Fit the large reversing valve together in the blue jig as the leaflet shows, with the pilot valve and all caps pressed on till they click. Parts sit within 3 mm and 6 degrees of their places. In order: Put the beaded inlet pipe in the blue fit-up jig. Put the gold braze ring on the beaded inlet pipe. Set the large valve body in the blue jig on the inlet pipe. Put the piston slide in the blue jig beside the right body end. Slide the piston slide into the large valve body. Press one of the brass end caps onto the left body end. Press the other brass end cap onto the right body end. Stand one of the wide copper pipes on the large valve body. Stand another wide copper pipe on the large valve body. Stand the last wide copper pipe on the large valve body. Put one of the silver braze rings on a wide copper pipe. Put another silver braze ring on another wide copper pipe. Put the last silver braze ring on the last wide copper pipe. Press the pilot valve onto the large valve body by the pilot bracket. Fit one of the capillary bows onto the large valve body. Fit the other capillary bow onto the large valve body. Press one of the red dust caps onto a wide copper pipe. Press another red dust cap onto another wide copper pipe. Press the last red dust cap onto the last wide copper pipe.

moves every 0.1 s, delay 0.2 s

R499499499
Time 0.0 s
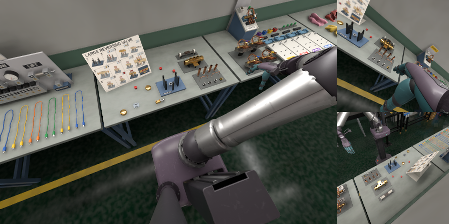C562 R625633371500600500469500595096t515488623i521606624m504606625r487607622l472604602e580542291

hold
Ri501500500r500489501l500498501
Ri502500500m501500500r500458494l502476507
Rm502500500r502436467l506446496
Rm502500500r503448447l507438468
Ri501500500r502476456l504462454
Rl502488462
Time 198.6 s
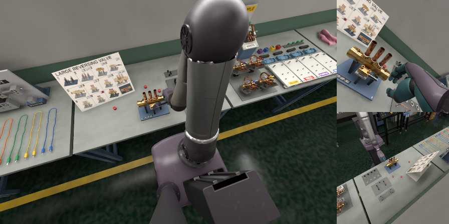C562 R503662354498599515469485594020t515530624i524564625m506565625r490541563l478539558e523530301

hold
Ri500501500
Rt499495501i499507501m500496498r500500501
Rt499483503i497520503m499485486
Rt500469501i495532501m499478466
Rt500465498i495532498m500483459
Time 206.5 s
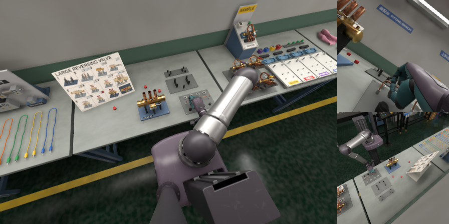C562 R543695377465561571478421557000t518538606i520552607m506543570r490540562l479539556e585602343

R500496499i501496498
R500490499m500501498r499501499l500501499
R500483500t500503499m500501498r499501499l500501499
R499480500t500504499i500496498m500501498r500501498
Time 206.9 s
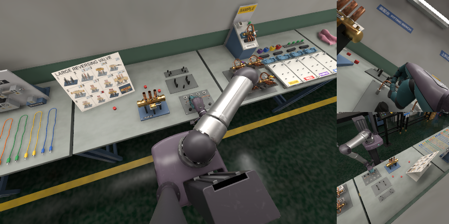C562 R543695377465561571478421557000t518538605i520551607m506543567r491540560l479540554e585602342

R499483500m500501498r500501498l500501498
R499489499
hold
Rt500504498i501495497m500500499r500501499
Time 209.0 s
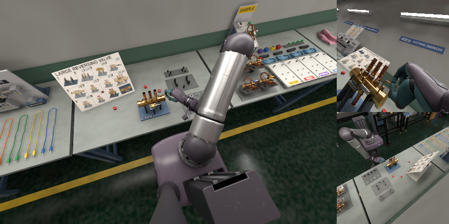C562 R498661363431561540451421537000t518538606i519551608m506545563r489543556l478541551e559566343

R480505493500492501500
R493510497
hold
hold
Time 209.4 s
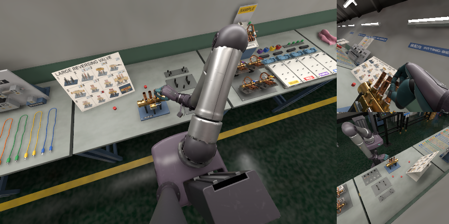C562 R485656359425560528446420528000t518538606i519551608m506545563r489543556l478541551e552561343

hold
hold
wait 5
R501503499500500502500
R501505499500500503500
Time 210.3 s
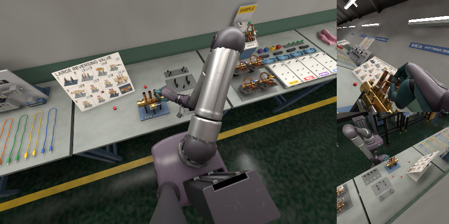C562 R484658359424560527447420528000t518538606i519551608m506545563r489543556l478541551e552564344

R501507499
R500507499
R500507499
R500507499
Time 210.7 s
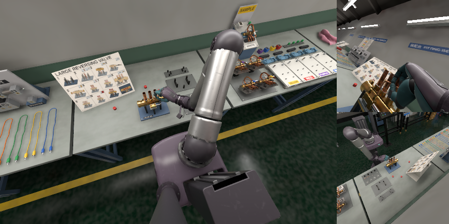C562 R484660359423558527449419528000t518538606i519551608m506545563r489543556l478541551e552566346

R500506499
R500506499
hold
hold
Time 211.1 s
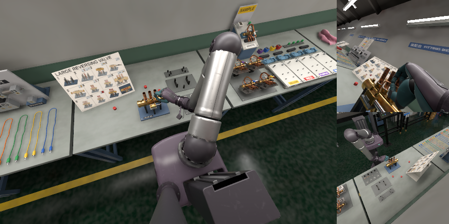C562 R484662359423558527449419528000t518538606i519551608m506545563r489543556l478541551e553569347

hold
hold
Rt500502499i501497498
Rt501500500i500499500
Rt500498500i500502500
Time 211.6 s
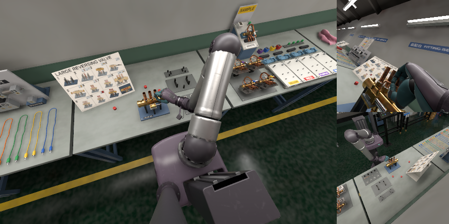C562 R484663359423558527449419528000t518538606i519551608m506545563r489543556l478541551e553570348

Rt500495500i499504500
Rt500493501i499510500m500500502r500499502l500499502
Rt500496500i499508500m500501504r500498504l500499504
Rt500499500m500500505r500499503l500499503
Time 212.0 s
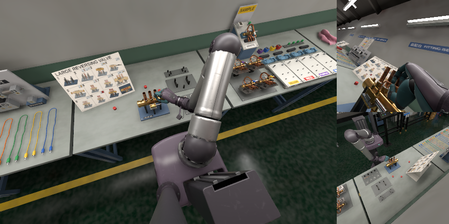C562 R484663359423558527449419528000t518535606i519554608m506545563r489543556l478541551e553570348

Rm500500506r500499506l501499505
Rm500499505l501499504
Rr500499505l501499504
Rm500500502r500500502
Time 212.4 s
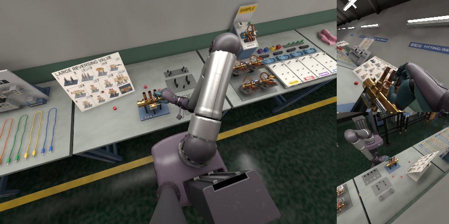C562 R484663359423558527449419528005t518533606i518561608m506545569r490541562l478540556e553570348

Rm500500502r500500502
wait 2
R508496497t500499500m500499501
R518494496500501499500
R533497500499504498500m500499501
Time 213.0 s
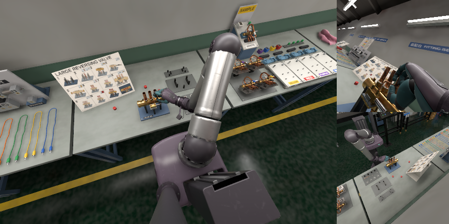C562 R484663359423558527449419528005t518533606i518561608m506544573r490540566l479539559e553570348

R544504505497508496500m500500501
R554512511495512495500
R558515514494513494500
R560516515493514494500
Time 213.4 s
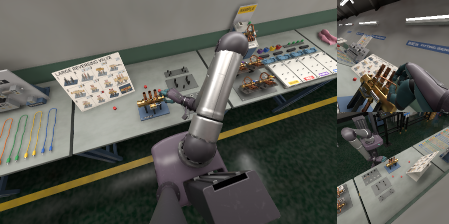C562 R495663360426560530448421532005t518532606i518561608m506543574r490540566l479539559e557568345

R560515515493514494500
R560515515493514494500
R560515514493514493500
R560516514493514493500
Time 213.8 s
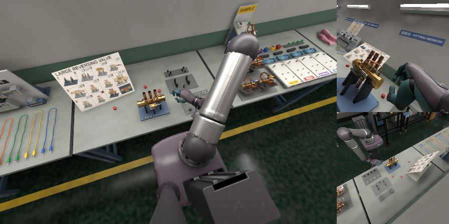C562 R516669366436568536449428547005t518532606i518561608m506543574r490540566l479539559e564567342

R560516514493514493500
R560516515494514493500
R559515516494514493500
R559515515494514493500
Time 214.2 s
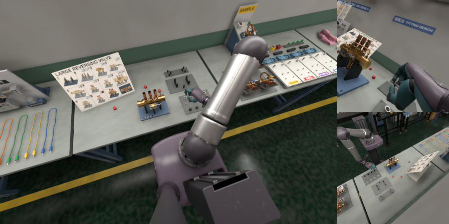C562 R537675371448576540453436561005t518532606i518561608m506543574r490540566l479539559e569567339

R559515515493514494500
R560516515493514494500
R559516515494514494500
R555517516494514493500
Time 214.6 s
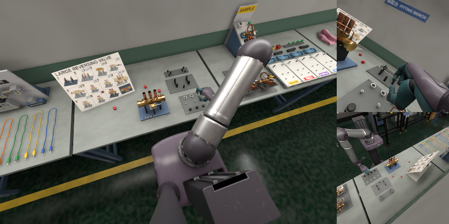C562 R558680377460582541459444572005t518532606i518561608m506543574r490540566l479539559e573569338

R548519515495513494500
R532520514496509495500
R516520511
R504513507
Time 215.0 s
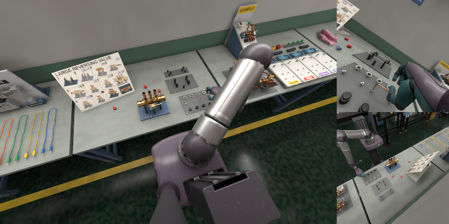C562 R577687383472587540468452582005t518532606i518561608m506543574r490540566l479539559e576572338

R499507503500501499500
hold
hold
R499499498
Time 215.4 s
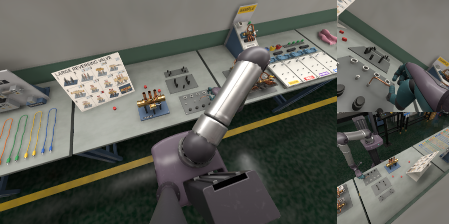C562 R579692386475588540469454583005t518532606i518561608m506543574r490540566l479539559e577576339

hold
hold
hold
R499499498
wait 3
R498503501499500500500
R496508503
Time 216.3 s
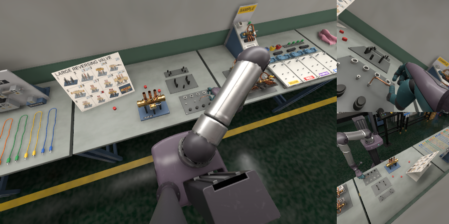C562 R579692385475588540469454583005t518532606i518561608m506543574r490540566l479539559e577576339

R495511505
R496511505499500500500
R498507503
hold
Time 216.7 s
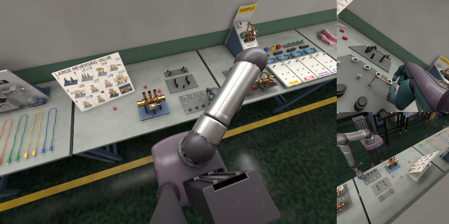C562 R578694387475589539469455584005t518532606i518561608m506543574r490540566l479539559e577578340

R499501499
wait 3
Rt500505500i501495500
hold
Ri501495500
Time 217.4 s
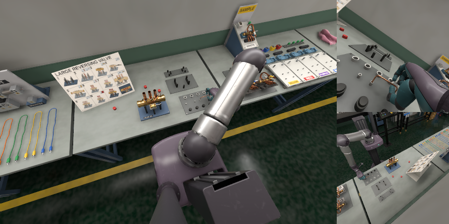C562 R578696387475589538469455584005t518532606i518561608m506543574r490540566l479539559e577579341

Ri500495500
Rt500501500i500495499
Rt500501500
Rt500502500
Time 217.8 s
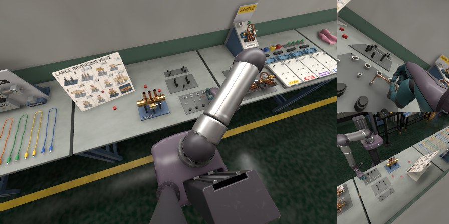C562 R578696387475589538469455584000t518537606i519555608m506544574r490540566l479539559e577579341

Rt500500499
Rt501502498i501496498m500500497r500500498l500501498
Rt500501498r500500497l501500497
Rt500503499i501496498m500500497l501500497
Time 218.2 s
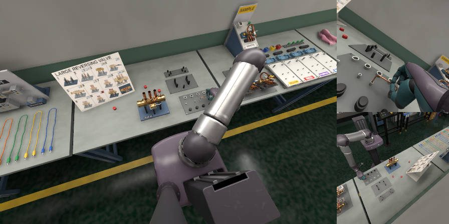C562 R578696387475589538469455584000t518538606i519553608m506544574r490540566l479539559e577579341

Rm500500497r500500497l501500498
Rt500504499m500500497r500500497l500500498
Ri500496498m500500497l500500498
Rm500500497r500500497l500501498
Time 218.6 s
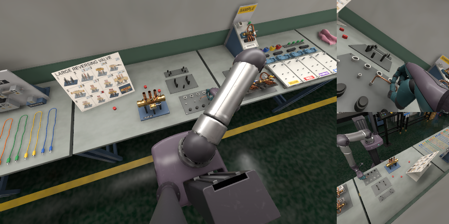C562 R578696387475589538469455584000t518538605i520551607m506544571r490540563l479539556e577579341

hold
R500498499m500500497r500501497l501501498
R500493499
R500486499m500500497r500501498l500501498
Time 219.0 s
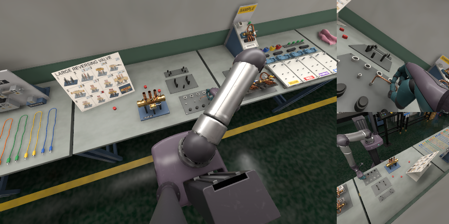C562 R578696387475589538469455584000t518538606i519552608m507544567r490540559l478540554e577579341

R499481499
R499480499
R499485499m500501499r500501499l500501499
hold
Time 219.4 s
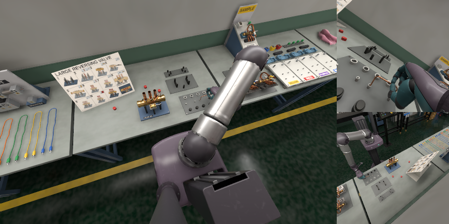C562 R578692387475589538469455584000t518538606i519551608m507544564r490541557l478541552e576576340

hold
hold
R499489501
R498477504
R497459507
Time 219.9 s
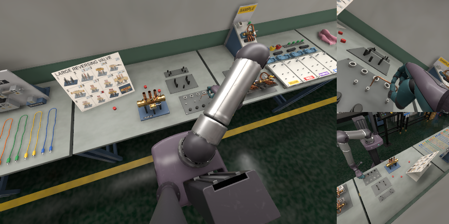C562 R578689387475589538469455584000t518538606i519551608m507545563r490542556l478542551e575573339

R496447509
R495438511
R495433512
R495432513
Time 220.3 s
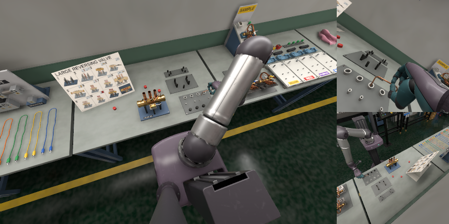C562 R577678390475589538469455584000t518538606i519551608m507545563r490542556l478542551e570564336

R494431512
R490432511500501500500
R483434508500502500500
R470443502500505500500
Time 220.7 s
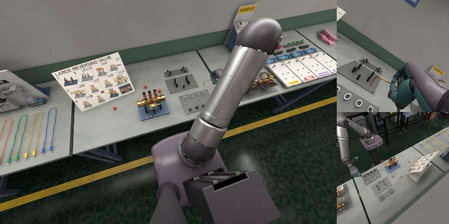C562 R575655394476589538469455584000t518538606i519551608m507545563r490542556l478542551e560549327

R456453496501508501500
R443469488501511501500
R437482483501512501500
R434493479501513501500
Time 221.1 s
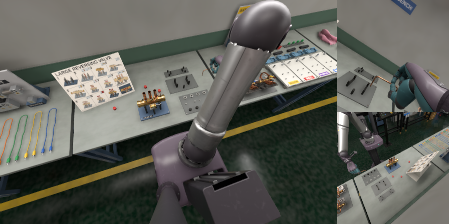C562 R567635396477589539474455586000t518538606i519551608m507545563r490542556l478542551e548536313

R434497478501513501500
R435499478500513501500
R437500479500512501500
R441501480500511501500
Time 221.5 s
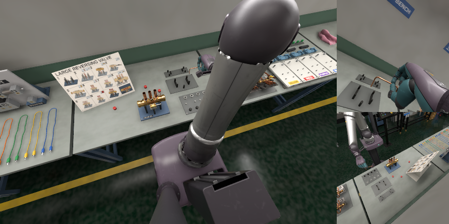C562 R545630391482588544488454588000t518538606i519551608m507545563r490542556l478542551e537528298

R444501481500511501500
R447500482500511501500
R447500482500511501500e486498488
R448501482500511501500e485499494
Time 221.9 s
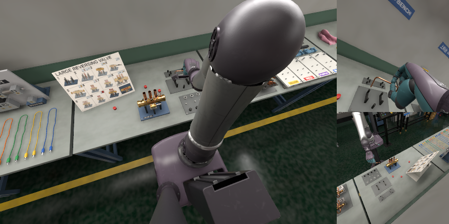C562 R524631384488588546500453588000t518538606i519551608m507545563r490542556l478542551e531526287

R445500482500511501500
R442500481500512501500
R438501480500513501500
R436502478500514501500
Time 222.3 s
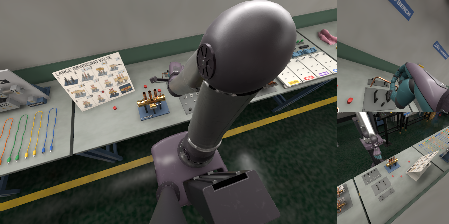C562 R506631378493587548512453587000t518538606i519551608m507545563r490542556l478542551e526526284

R437508475500514501500
R441516471500513501500
R454530467500511501500i501495497r499501499
R468542464500508501500
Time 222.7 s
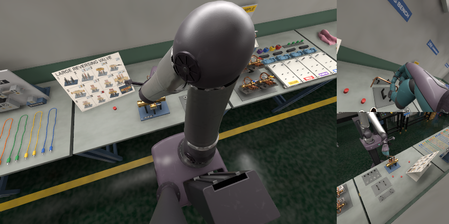C562 R484631371499587549525452584000t518538606i519551608m507545563r490542556l478542551e517527288

R485550466500505500500
R497554469
R504548478
R504539487
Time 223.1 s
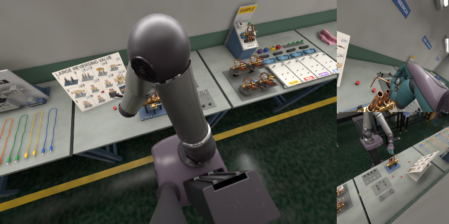C562 R471644359504587549535452581000t518538606i519551608m507545563r489543556l478542551e499534295

R503524495
hold
R502503499
hold
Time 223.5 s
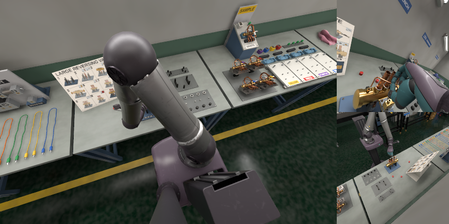C562 R472658354505587549535452581000t518538606i519551608m507545563r489543556l478542551e486543300

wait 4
R502499500
hold
hold
R502500500
hold
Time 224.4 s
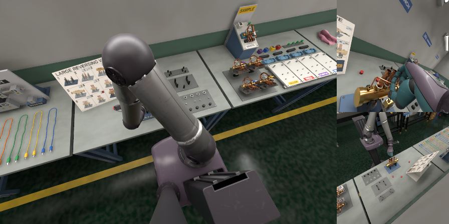C562 R472659354505587549535453581000t518538606i519551608m507545563r489543556l478542551e486543301

hold
R502501499
R501502499
hold
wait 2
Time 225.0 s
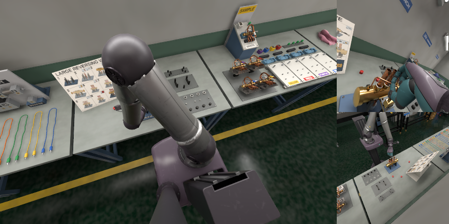C562 R473660354505587549535453581000t518538606i519551608m507545563r489543556l478542551e485544301

R502500499501500503500
R502502499501500505500
R502503499501500505500
R501504500501500504500
R501505500e493505499
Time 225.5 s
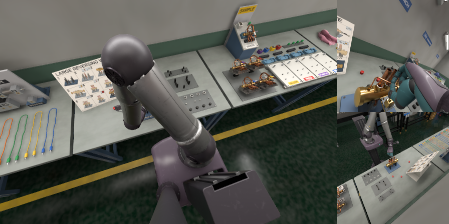C562 R472660354502587550536453580000t518538606i519551608m507545563r489543556l478542551e485544301

R501506500
R501507499
R502507499
hold
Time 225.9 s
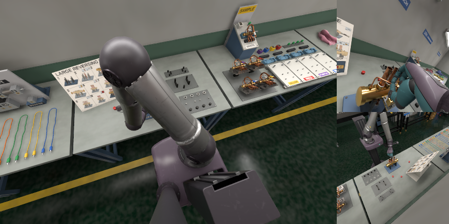C562 R472662354499586550538454580000t518538606i519551608m507545563r489543556l478542551e483546301

R501502500
hold
hold
hold
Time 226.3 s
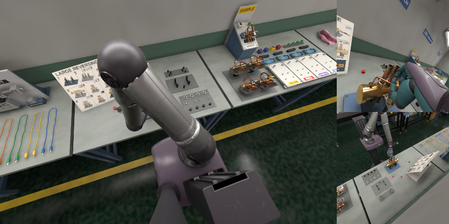C562 R472664354499586550538453580000t518538606i519551608m507545563r489543556l478542551e481547302

Rt501502499i501497498
Rt500500501i500499500
Rt500498500i500502500
Rt500495500i499504500
Rt500492500i499510500m500500502r500499502l500499501
Rt500495501i499509500m500499506r501497503l501497503
Rt500500501i499505500m500500507r500498506l501498506
Ri500501500m500500506r500499504l501499504
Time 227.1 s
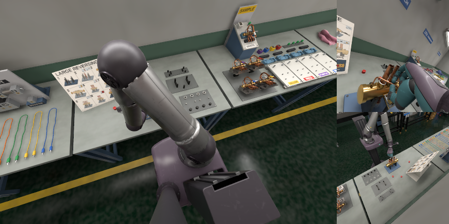C562 R472664354499586550538454580001t518534606i519556608m507545563r489543556l478542551e481547302

Rm500500506r500500503l500500502
Rm500499504r500500502l500500502
Rr500500502l500500503
Rr500500502l500500502
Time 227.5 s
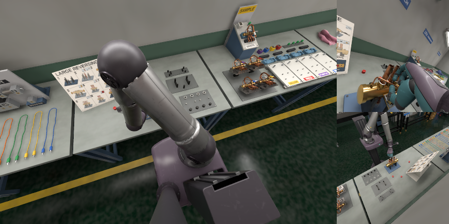C562 R472664354499586550538454580004t518534607i518561608m507544571r490540561l478540556e481547302

Rm499500501r500500502l500500502
Rt500499500r500500502
R502496497r500500502l501500501
R502490494
R502480492
R502469493l500499500
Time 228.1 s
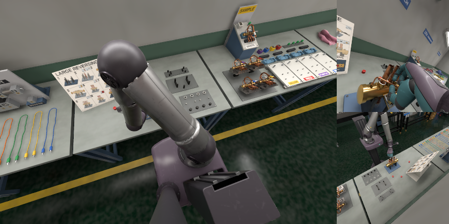C562 R472664354500586550538454580004t518533607i518561608m506543574r490540565l478540559e481547302

R502466495500501500500
R502469497
R501479499
hold
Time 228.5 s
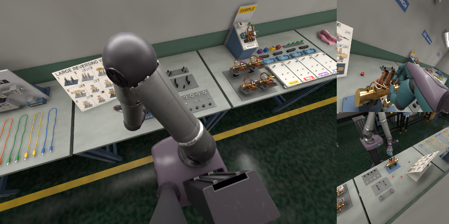C562 R473656352499586550538454580004t518533607i518561608m506543574r490540566l479539559e489540298

R501496500
hold
hold
Rt500500501i499501502m500500501
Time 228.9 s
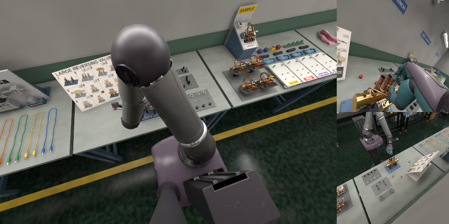C562 R473650352500586550538454580004t518533607i518561608m506543574r490540566l478539559e494537295

Rt500494508i499510511m500501512
Rt500479517i498525517m499513533
Rt499465516i502537513m498542546
Rt499465509i506532505m499554538
Rt498476500i504518499m500545517
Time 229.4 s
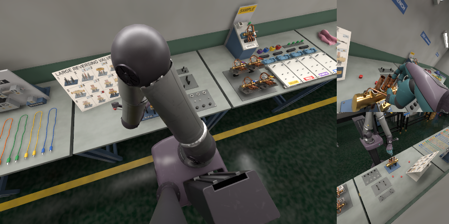C562 R473650352500586550538454580028t518520620i516579623m505548598r490540566l478539559e494537295

Rt498487498i505507499m502527503
Rm502513499
hold
hold
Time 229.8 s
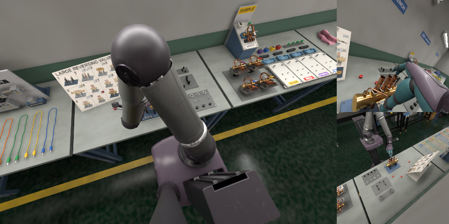C562 R473650352500586550538454580096t515489623i522605624m505602625r490540566l478539559e494537295

R491497499500498500500t500508501i500491501m500492500
R480495500499496499500t500516501i500486501m500487500
R471493507497490498500t500515501i500487500m500487500
R469493515496485496500t500512500i500489500m500487500
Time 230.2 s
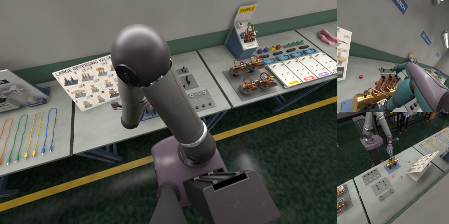C562 R471650352499586550537454580094t515492624i524600626m506602625r490540566l478539559e494537295

R474494524495480495500t500513500i500488500m500488500
R480496528494478495500t500514500i500488500m500488500
R485497530494477494500t500513500i500489500m500488500
R488497530494477495500t500501500i500499500m500499500
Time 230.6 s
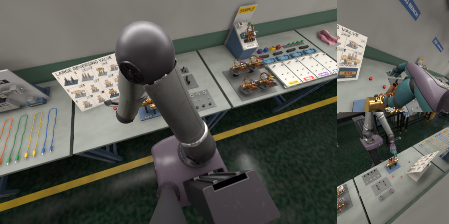C562 R461648357496589546520456588059t515510624i524584626m506585625r490540566l478539559e496536296

R491498531494477494500t500504500i500498500m500498500r500500499l501501499
R493498532494477495500t500502500i500496500m500496500r500500501l501500500
R494498532494477494500m500495500
R494498532494478495500t500502500m500496500r500500501l500500501
